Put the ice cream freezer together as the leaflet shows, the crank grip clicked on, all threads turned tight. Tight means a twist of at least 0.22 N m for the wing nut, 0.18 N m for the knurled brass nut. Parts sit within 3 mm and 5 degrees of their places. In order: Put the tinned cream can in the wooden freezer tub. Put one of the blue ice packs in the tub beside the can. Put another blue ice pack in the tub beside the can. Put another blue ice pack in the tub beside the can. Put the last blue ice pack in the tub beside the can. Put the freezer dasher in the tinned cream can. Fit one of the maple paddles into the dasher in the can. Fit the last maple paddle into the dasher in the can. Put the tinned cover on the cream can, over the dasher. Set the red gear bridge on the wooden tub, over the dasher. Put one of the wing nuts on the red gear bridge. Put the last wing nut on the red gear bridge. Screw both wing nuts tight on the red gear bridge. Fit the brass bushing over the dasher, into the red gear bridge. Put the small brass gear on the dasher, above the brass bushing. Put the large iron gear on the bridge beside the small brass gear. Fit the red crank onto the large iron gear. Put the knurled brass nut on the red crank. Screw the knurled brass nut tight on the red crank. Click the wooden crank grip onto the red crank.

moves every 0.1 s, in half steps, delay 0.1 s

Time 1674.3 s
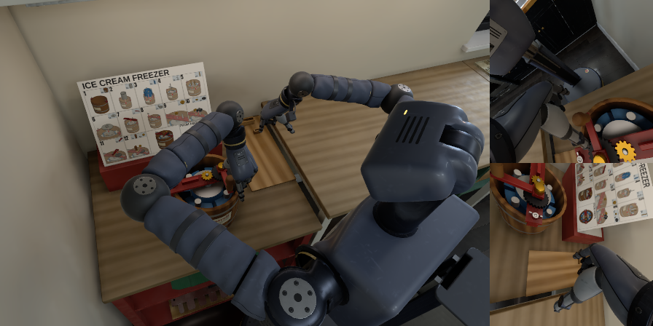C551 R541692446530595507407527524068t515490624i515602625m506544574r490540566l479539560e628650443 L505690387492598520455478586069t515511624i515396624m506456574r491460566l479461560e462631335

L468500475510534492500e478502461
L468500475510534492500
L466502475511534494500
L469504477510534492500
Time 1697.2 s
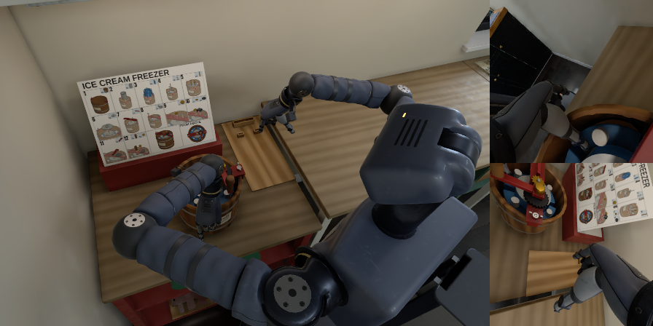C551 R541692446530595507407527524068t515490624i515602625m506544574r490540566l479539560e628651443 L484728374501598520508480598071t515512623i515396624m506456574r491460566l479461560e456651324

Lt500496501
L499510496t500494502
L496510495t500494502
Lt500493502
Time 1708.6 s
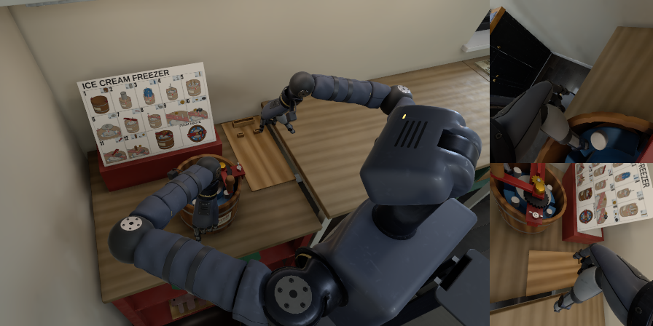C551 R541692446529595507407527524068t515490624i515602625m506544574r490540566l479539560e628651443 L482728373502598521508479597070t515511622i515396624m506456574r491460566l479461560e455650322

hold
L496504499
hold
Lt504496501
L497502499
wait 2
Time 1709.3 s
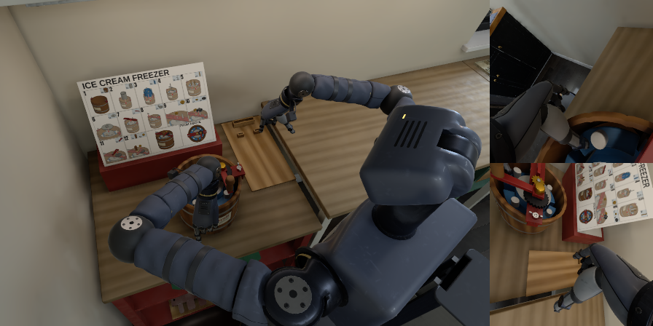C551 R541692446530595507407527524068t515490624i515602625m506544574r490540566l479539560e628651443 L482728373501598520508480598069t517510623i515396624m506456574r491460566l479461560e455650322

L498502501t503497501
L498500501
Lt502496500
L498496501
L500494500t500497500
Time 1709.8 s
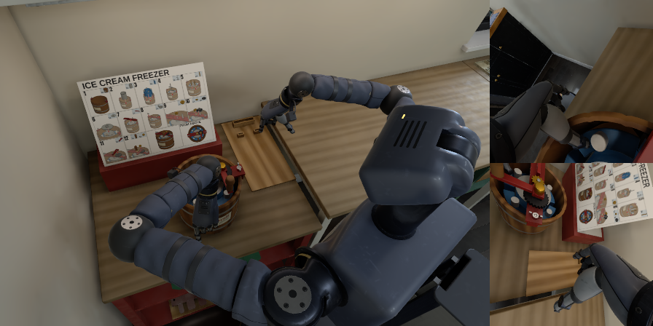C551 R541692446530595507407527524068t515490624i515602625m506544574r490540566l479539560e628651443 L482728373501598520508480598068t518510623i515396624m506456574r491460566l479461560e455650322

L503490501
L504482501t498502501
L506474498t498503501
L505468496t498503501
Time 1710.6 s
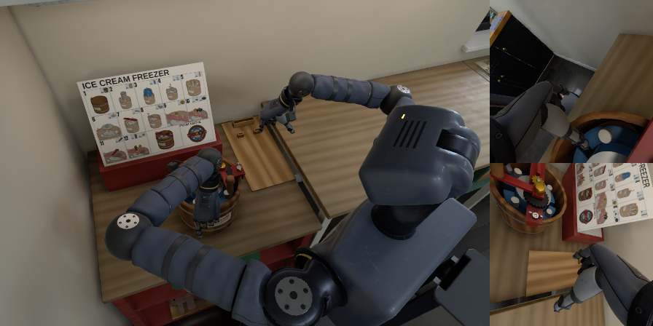C551 R541692446530595507407527524068t515490624i515602625m506544574r490540566l479539560e628651443 L483717373501598519507481598069t516510624i515396624m506456574r491460566l479461560e454645321

L500466500
L500468500e499478498
L502482499
L500494500
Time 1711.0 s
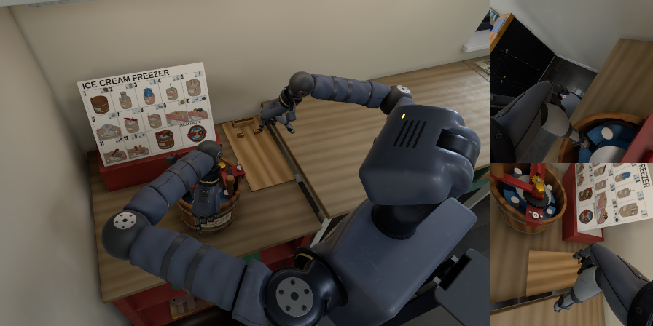C551 R541692446530595507407527524068t515490624i515602625m506544574r490540566l479539560e628651443 L483711373501598519507481598069t516510624i515396624m506456574r491460566l479461560e454642321

hold
hold
L513504506509506497500
L525510513517510494500
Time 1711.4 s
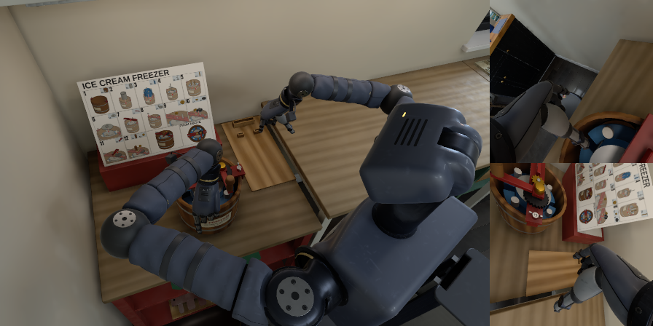C551 R541692446530595507407527524068t515490624i515602625m506544574r490540566l479539560e628651443 L483710373502598520508480598069t516510624i515396624m506456574r491460566l479461560e454641320

L531512517521512495500
L532512519521512495500
L529512518521512493500
L523510513517510494500
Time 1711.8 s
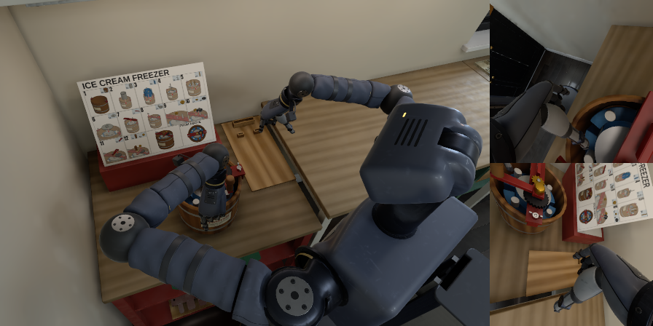C551 R541692446530595507407527524068t515490624i515602625m506544574r490540566l479539560e628651443 L489712377507594533514467593069t516510624i515396624m506456574r491460566l479461560e454643319

L515504506509506497500
L505500503504502499500
hold
hold
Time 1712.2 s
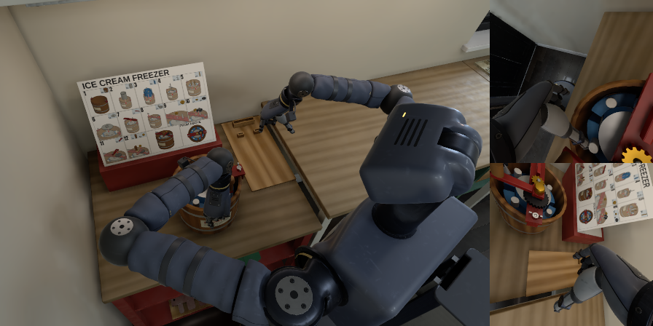C551 R541692446530595507407527524068t515490624i515602625m506544574r490540566l479539560e628651443 L493713379512591540518458589069t516510624i515396624m506456574r491460566l479461560e453644318

L501516497
L501532496
L501538496
L499536498
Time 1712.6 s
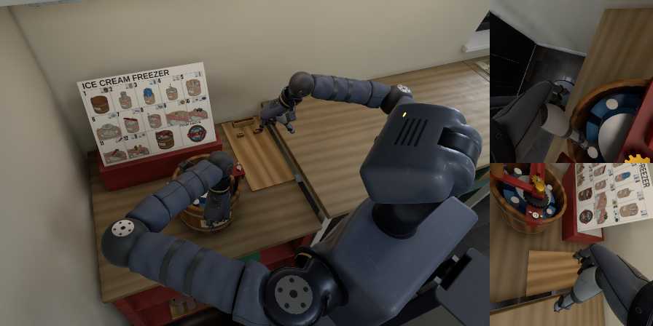C551 R541692446530595507407527524068t515490624i515602625m506544574r490540566l479539560e628651443 L493719378512591540518459589069t516510624i515396624m506456574r491460566l479461560e453647318

L499536498e504512507
L500536500
L500532500
L500526500
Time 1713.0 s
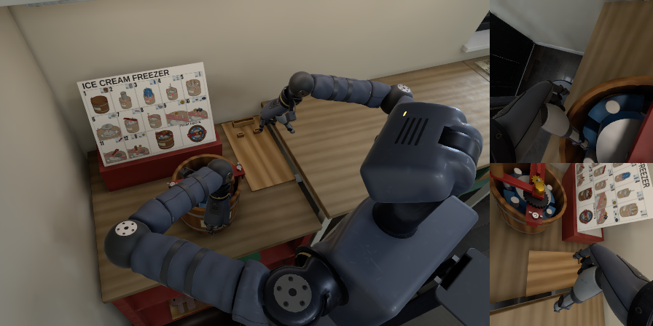C551 R541692446530595507407527524068t515490624i515602625m506544574r490540566l479539560e628650443 L493726378512591540518459589069t516510624i515396624m506456574r491460566l479461560e454649319

L499520498
L499518498
L500514500
L502514499
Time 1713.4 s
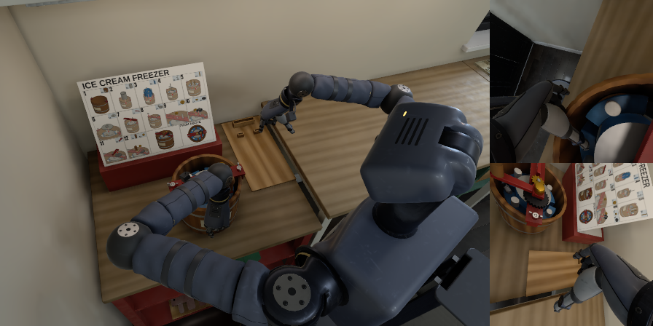C551 R541692446530595507407527524068t515490624i515602625m506544574r490540566l479539560e628650443 L493729379511591540518458589071t516512623i515396624m506456574r491460566l479461560e454652319

L501512497t499498501
Lt499496501
hold
Lt499496501
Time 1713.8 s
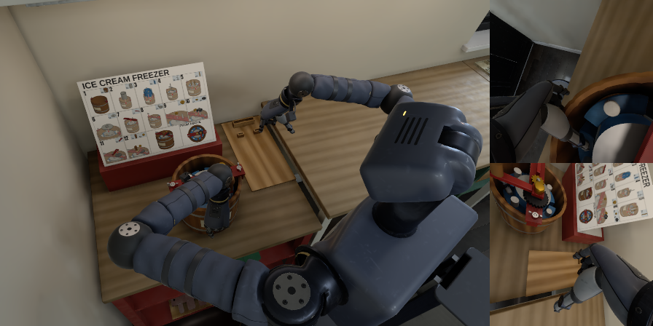C551 R541692446530595507407527524068t515490624i515602625m506544574r490540566l479539560e628650443 L493731379512591540518459589070t516512623i515396624m506456574r491460566l479461560e454653320

Lt498497501
Lt498496501
hold
hold
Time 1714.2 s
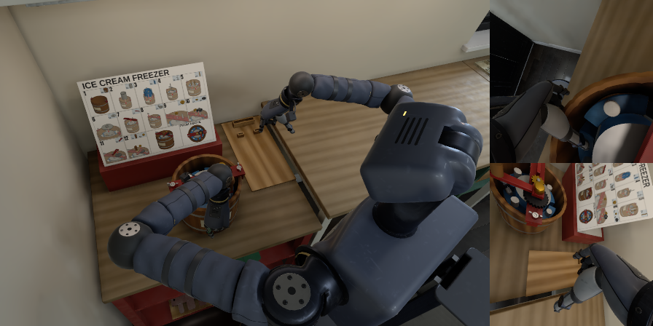C551 R541692446530595507407527524068t515490624i515602625m506544574r490540566l479539560e628650443 L493731379512591540518459589069t515511623i515396624m506456574r491460566l479461560e454653320

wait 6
Lt499496501
hold
hold
Lt498496500
hold
Lt499496500
hold
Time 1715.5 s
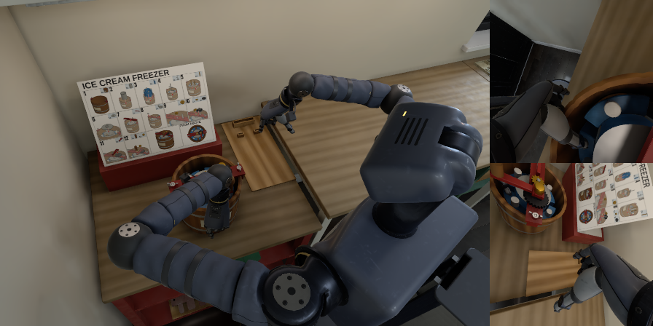C551 R541692446530595507407527524068t515490624i515602625m506544574r490540566l479539560e628650443 L493731379512591540518458589068t515509623i515396624m506456574r491460566l479461560e454653320

hold
hold
hold
hold
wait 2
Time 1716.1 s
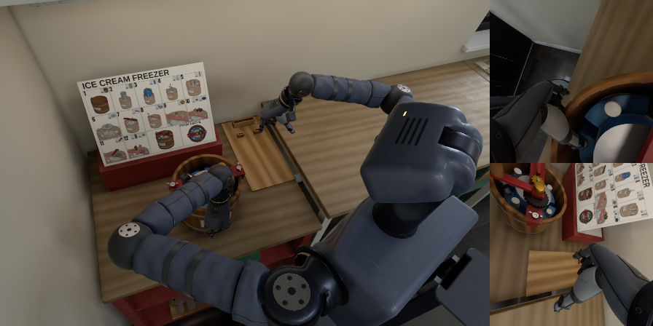C551 R541692446530595507407527524068t515490624i515602625m506544574r490540566l479539560e628650443 L493731379512591540518458589067t514508623i515396624m506456574r491460566l479461560e454653319

hold
Lt501498501
hold
hold
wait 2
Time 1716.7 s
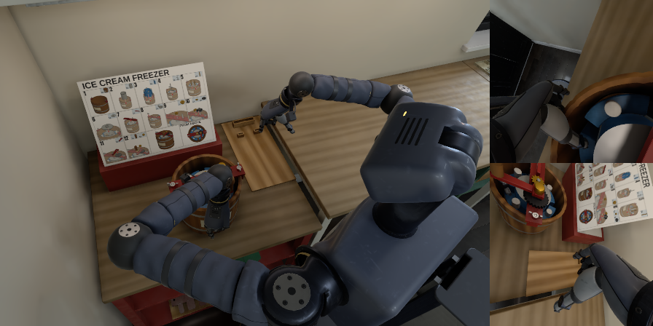C551 R541692446530595507407527524068t515490624i515602625m506544574r490540566l479539560e628650443 L493731379512591540518458589068t515510623i515396624m506456574r491460566l479461560e454653320

hold
hold
hold
hold
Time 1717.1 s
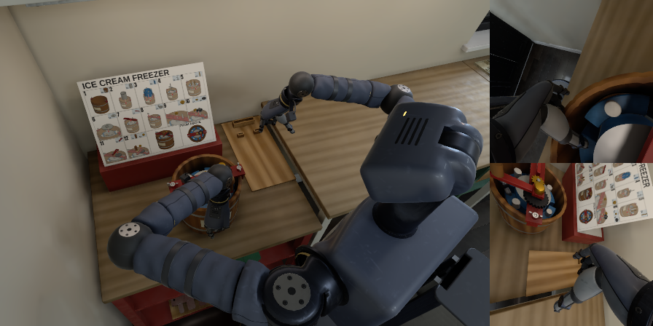C551 R541692446530595507407527524068t515490624i515602625m506544574r490540566l479539560e628650443 L493731379512591540518458589069t515510623i515396624m506456574r491460566l479461560e454653320

Lt501496501
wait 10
L499504498
L500508500
L500510500
L500510500t500496501
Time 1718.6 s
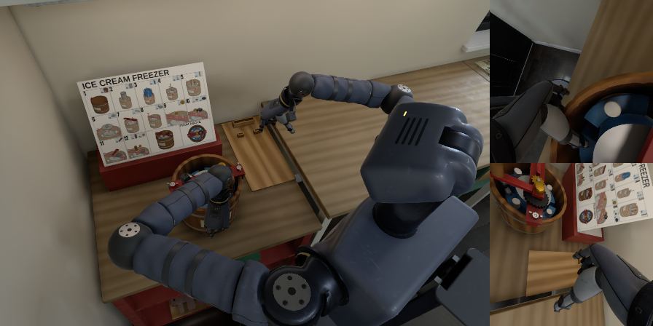C551 R541692446530595507407527524068t515490624i515602625m506544574r490540566l479539560e628650443 L493731379512591540518458589068t515510623i515396624m506456574r491460566l479461560e454653320

L500510500
hold
L502508499
L504508499
L505508496
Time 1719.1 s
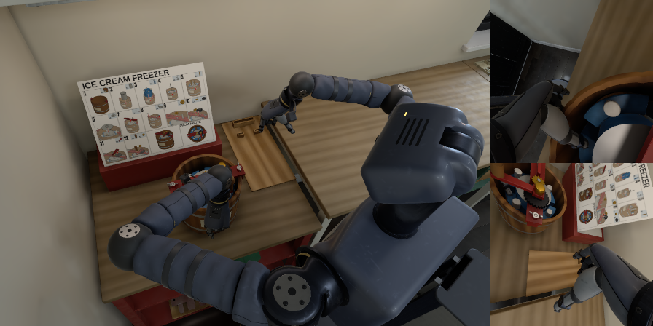C551 R541692445530595507407527524068t515490624i515602625m506544574r490540566l479539560e628650443 L493731379512590541518457589069t515510623i515396624m506456574r491460566l479461560e454653319

L507508496
L507508496
L507508496
hold
Lt498496501
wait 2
Lt498495501
Lt497495501
hold
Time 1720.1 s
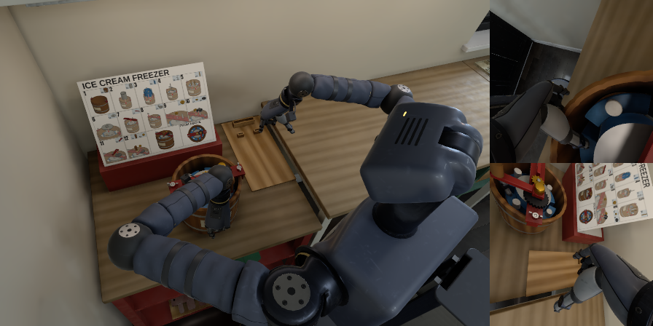C551 R541692446530595507407527524068t515490624i515602625m506544574r490540566l479539560e628650443 L493731379512590541517457589069t516510623i515396624m506456574r491460566l479461560e454653320

hold
hold
hold
hold
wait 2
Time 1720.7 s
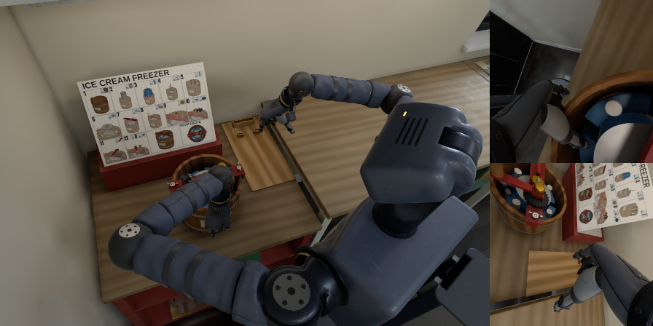C551 R541692446530595507407527524068t515490624i515602625m506544574r490540566l479539560e628650443 L493731379512590541517457589069t515510623i515396624m506456574r491460566l479461560e454653319

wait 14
L506508494
Lt498496500
L508510491
hold
hold
hold
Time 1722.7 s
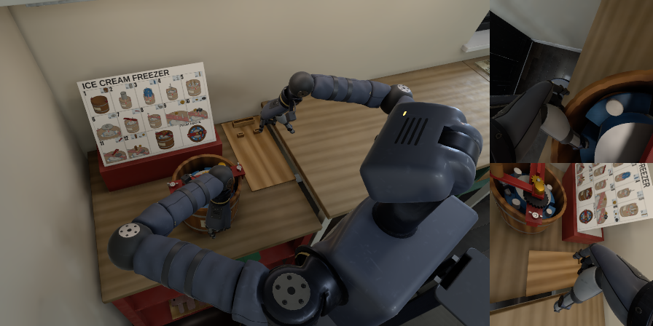C551 R541692446530595507407527524068t515490624i515602625m506544574r490540566l479539560e628650443 L494731379512590541517457589069t516510623i515396624m506456574r491460566l479461560e454653319

hold
hold
Lt496496501
hold
hold
L508508491
hold
Lt497495500
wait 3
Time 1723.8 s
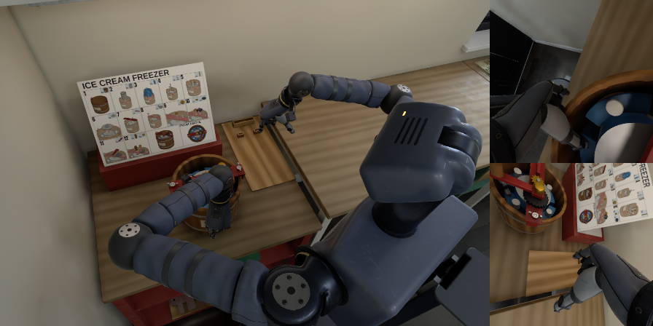C551 R541692446530595507407527524068t515490624i515602625m506544574r490540566l479539560e628650443 L494731379512591541517458589069t515510622i515396624m506456574r491460566l479461560e454653320

hold
Lt497496501
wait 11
L504508492
L503506495
L503504497
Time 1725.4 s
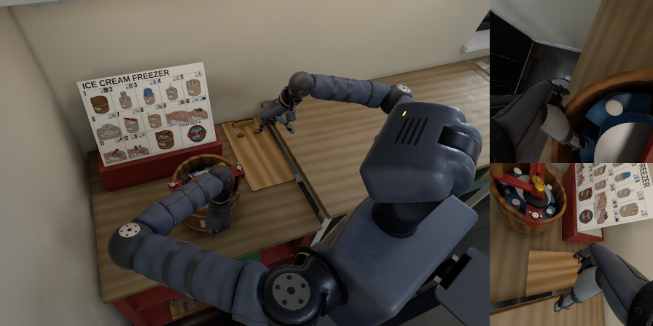C551 R541692446530595507407527524068t515490624i515602625m506544574r490540566l479539560e628650443 L494731379512591540517458589069t515510623i515396624m506456574r491460566l479461560e454653320

L501504497
L501500497
L501496497
L499490498
L497482499
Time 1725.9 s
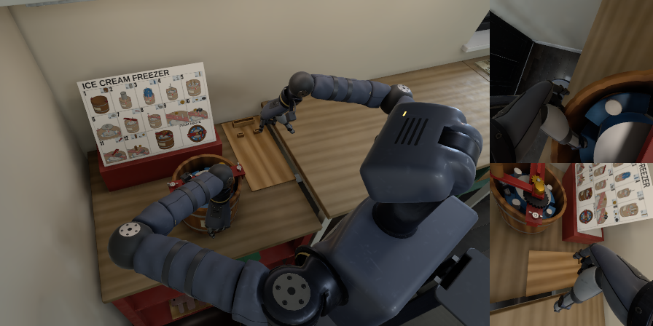C551 R541692446530595507407527524068t515490624i515602625m506544574r490540566l479539560e628650443 L494730379512591540517458589067t513508623i515396624m506456574r491460566l479461560e455653320

L497474497t501500500
L497468497t502503501
L497464499t502504500
L500464500
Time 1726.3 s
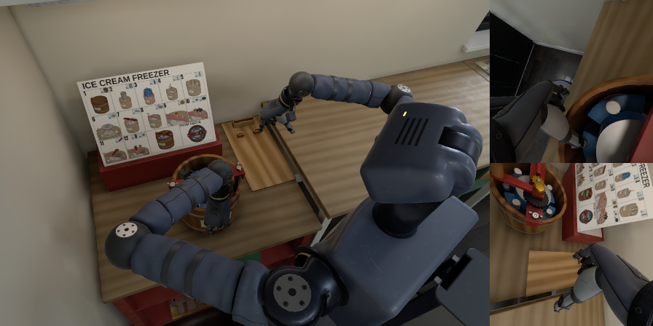C551 R541692446530595507407527524068t515490624i515602625m506544574r490540566l479539560e628650443 L493725378512591540518459589067t514509624i515396624m506456574r491460566l479461560e454650319

L500464500t501501500
L500466500
L500466500e497474499
L500468500e497476499
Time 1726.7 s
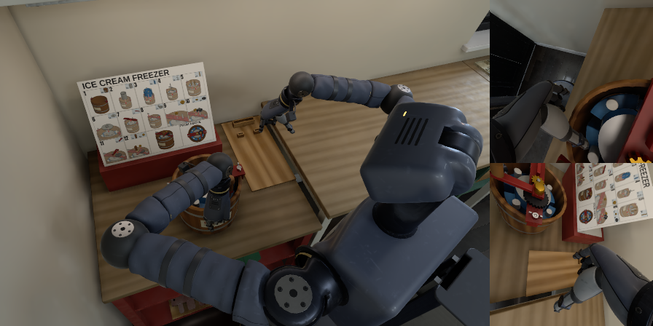C551 R541692446530595507407527524068t515490624i515602625m506544574r490540566l479539560e628650443 L493717378512591540518458589069t515510623i515396624m506456574r491460566l479461560e453647318

L500480500
hold
hold
hold
hold
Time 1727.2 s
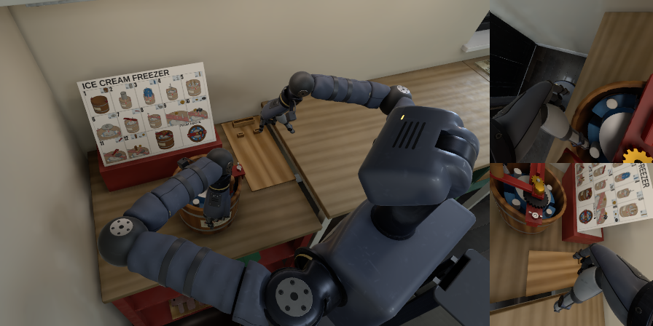C551 R541692446530595507407527524068t515490624i515602625m506544574r490540566l479539560e628651443 L493714378512591540518459589069t515510624i515396624m506456574r491460566l479461560e453644318

hold
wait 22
L497476499
L495450497
L492434496
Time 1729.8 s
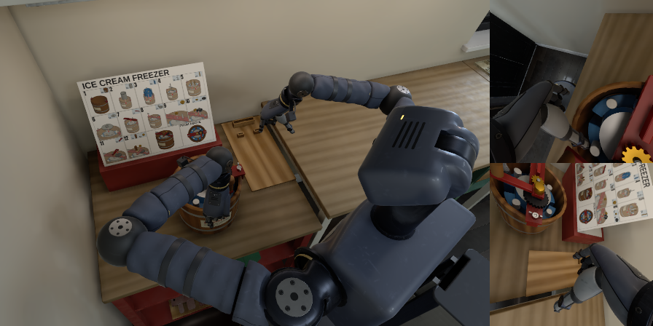C551 R541692446530595507407527524068t515490624i515602625m506544574r490540566l479539560e628651443 L492708378512591540518459589069t515510624i515396624m506456574r491460566l479461560e453641317

L492430494
L493430498
L499436503500498500500e504464501
L507454508496490499500
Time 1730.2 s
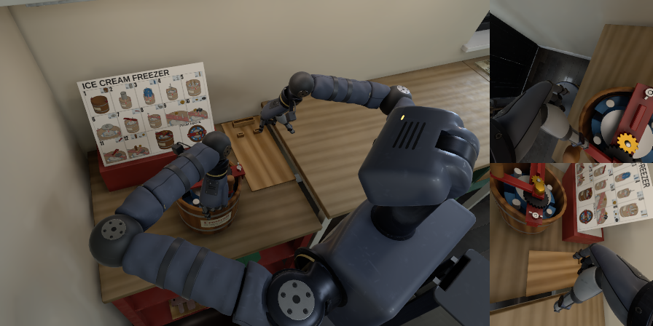C551 R541692446530595507407527524068t515490624i515602625m506544574r490540566l479539560e628651443 L491695377512591540518458589069t515510624i515396624m506456574r491460566l479461560e452636315

L515472514494480500500
L523484518494470500500
L527492518492466501500
L530496521492464501500
